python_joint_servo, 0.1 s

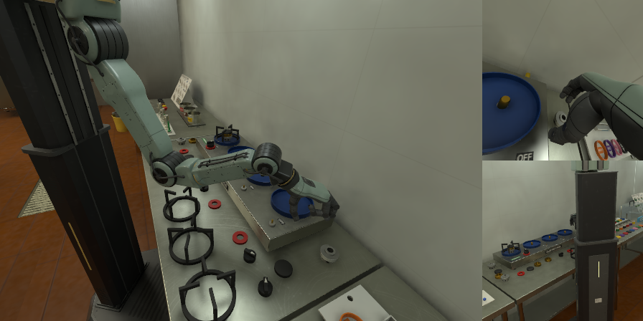R joints 12 21 94 15 -71 -20, 735 -60 128, 18 1 -98, 97 16 18, 75, tips 20 10 148, 31 105 150, 8 103 150, -13 48 80. Torso joints 720. Base. Camera 579 -609 603, -12 87 -48, 99 16 4
arm.servo_j([0.201, 0.373, 1.644, 0.268, -1.235, -0.357])
arm.gripper.move(0.075)
arm.move_thumb(0.020, 0.010, 0.148)
arm.move_index(0.031, 0.105, 0.150)
arm.move_middle(0.008, 0.103, 0.150)
arm.move_ring(-0.013, 0.048, 0.080)
torso.move(0.720)
base.move(0.000, 0.000, 0.000)

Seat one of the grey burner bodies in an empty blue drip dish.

arm.servo_j([0.218, 0.493, 1.442, 0.241, -1.227, -0.349])
arm.gripper.move(0.065)
arm.move_thumb(0.020, 0.020, 0.148)
arm.move_index(0.031, 0.100, 0.150)
arm.move_middle(0.008, 0.099, 0.149)
arm.move_ring(-0.013, 0.048, 0.078)
